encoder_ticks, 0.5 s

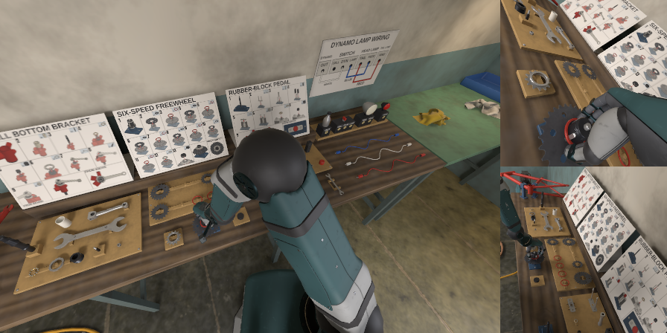R joints -53 33 129 -20 0, 334 390 63, 2 1 -100, 59 80 2, 41, tips 15 16 124, 21 73 126, 4 71 125. Torso joints 669. Base. Camera 16 181 796, 64 7 -77, 10 -99 0
1444,2424,3519,1816,2042,41,15,16,124,21,73,126,4,71,125,669,0,0,2048

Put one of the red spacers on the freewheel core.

1444,2405,3523,1830,2040,88,15,-7,124,21,95,126,4,94,125,669,0,0,2048
